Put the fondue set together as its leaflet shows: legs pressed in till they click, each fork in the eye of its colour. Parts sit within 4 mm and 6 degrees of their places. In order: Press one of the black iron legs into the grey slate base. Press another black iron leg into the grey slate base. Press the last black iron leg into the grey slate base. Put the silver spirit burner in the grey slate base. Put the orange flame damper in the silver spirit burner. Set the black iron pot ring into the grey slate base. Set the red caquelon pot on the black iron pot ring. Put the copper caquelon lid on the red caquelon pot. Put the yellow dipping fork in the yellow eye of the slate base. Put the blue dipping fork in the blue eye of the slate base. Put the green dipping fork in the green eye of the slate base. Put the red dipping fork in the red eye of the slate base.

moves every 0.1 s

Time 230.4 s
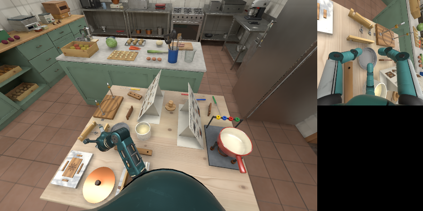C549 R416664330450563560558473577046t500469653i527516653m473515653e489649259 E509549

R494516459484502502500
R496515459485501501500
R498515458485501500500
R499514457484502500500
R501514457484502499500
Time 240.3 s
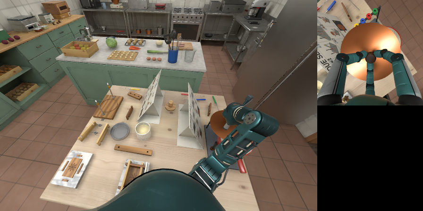C549 R592625329532591528524521405021t500483651i517510652m483510652e546630274 E509549

R550508486500507500500i474488484m526487483
R543522489500506499500i474488484m526487483
R533535492500504499500i474488484m526487483
R518541496500502499500i474489484m526487483
R506539499500501499500i474489484m526487483
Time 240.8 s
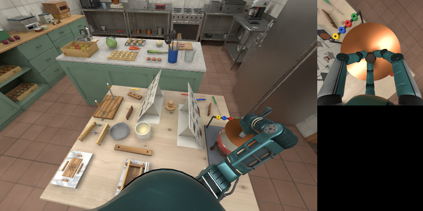C549 R612638324534591525515521403021t500483651i517510652m483510652e549630268 E509549

R500531500i474489484m526487483
R499521500i474489484m526487483
R499512500i474489484m526487483
R499506500i474489484m527487483
R499502500i474489484m527487483
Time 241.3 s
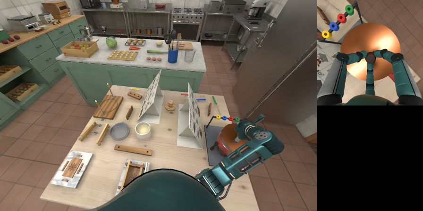C549 R612649324534591525515521403021t500483651i517510652m483510652e545634266 E509549

Ri474489484m527487483
Ri474489484m527487483
Ri473489484m527487483
Ri473489484m527487483
Ri473489484m527487483
R499499500500500501500i473489484m527487483
R499500501497500505500i473489484m527487483
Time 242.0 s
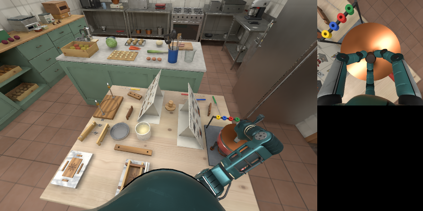C549 R612650324534591525515521403021t500483651i517510652m483510652e544634266 E509549

R499503501494500509500i473489484m527487483
R500508501495500507500i473489484m527487483
R500512501i473489484m527487483
R499511500i473489484m527487483
R498507499i473489484m527487483
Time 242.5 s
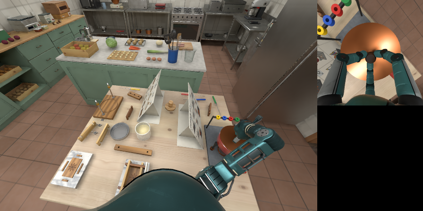C549 R611655324526595519514516402021t500483651i517510652m483510652e547632267 E509549

R499505499i473489484m527487483
R500505500i473489484m527487482
R500503500i473490484m527487482
Ri473490484m527487483
Ri473490484m527487483
Ri473490484m527487483
R500501500t500513493i479492489m521490488
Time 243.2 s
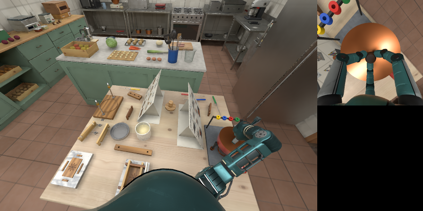C549 R612657324526595519514516402021t500483651i517510652m483510652e546632267 E509549

Rt500505498i492497497m508497497
Rt500499500i501500500m499500500
Rt500499500
Rt500499500i501501500m499501500
Rt500498500i501501500m498501500
Rt500494500i505503500m495503500
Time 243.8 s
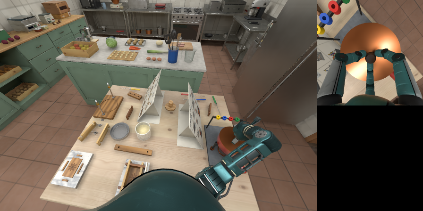C549 R612657324526595519514516402027t500480652i519511652m480511652e546633267 E509549

Rt500492500i506503500m493504500
Rm493504500
Rm493504501
Rt500498500
Rm495503501
Rm495503502
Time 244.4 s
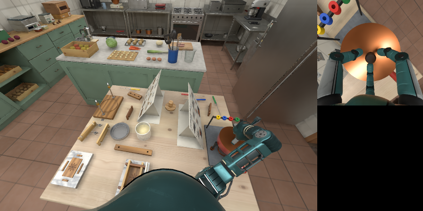C549 R612657324526595519514516402042t500471652i525515652m474515651e546632267 E509549

hold
hold
R496489497
R492477496t500501501i498499500m498501502
R488466498t500503500m504498500
R484462504501499500500t500503500i498499500m506497499
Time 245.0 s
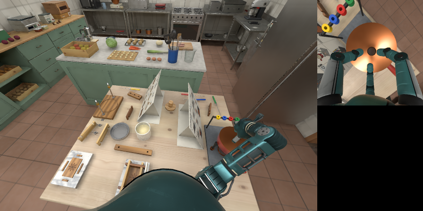C549 R608646323526594520514516402040t500473652i524514652m474515653e547632268 E509549

R477465518503496499500i497498499m505497498
R472473533504494498500t500506498i492495497m508495497
R469479542505493498500t500501500i499499500m501499500
R469481544506493498500t500499501i502501501
R469482544506494498500
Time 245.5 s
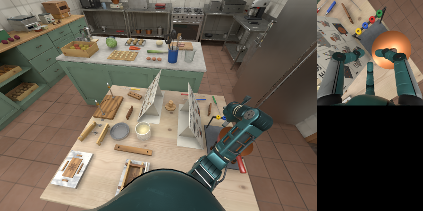C549 R595634340527592529524523406032t500475652i520512652m478512652e545629276 E509549

R470483542506494498500
R474485536504496499500
R480488529502498500500
R489493517501499500500
hold
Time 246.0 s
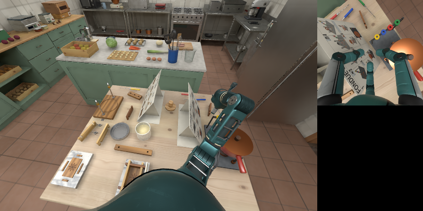C549 R583627357527590536530528409035t500474653i522513652m478513652e541626285 E509549

hold
hold
R500500499
hold
B499500495
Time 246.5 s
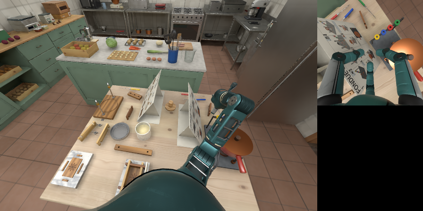C549 R583627357527589536530528409035t500474653i522513652m478513652e541627286 E509549

B496500485
B494500473
R501499498 B491500463
B489500453
R501500498 B486501444
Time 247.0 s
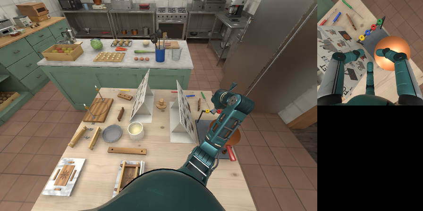C549 R583627357527589536530528409035t500474653i522513652m478513652e539627287 E509549

B485501436
B483501430
R500499499 B482501425
B480501421
B480502418
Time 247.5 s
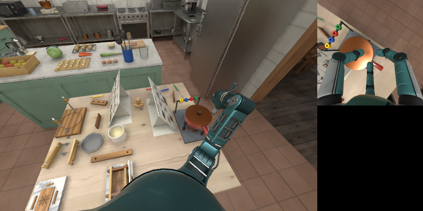C549 R583627356526589536530528409035t500474653i522513652m478513652e539627288 E509549

B480502417
R500500500 B480502419
B481502422
B482501425
B483501430
